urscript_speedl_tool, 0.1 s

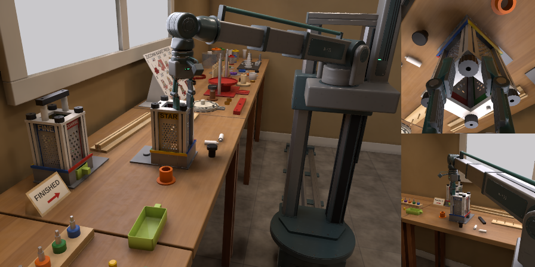R -49 289 969, 1 100 -1, -85 0 -53, 33. Base. Camera 508, 1 37 93, 100 -2 0

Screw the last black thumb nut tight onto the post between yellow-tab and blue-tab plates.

speedl(in_tool([0.000, 0.000, 0.000, 0.07, 0.00, -0.32]), a=5)
rq_move(198)
set_base([0.000, 0.000, 0.00])
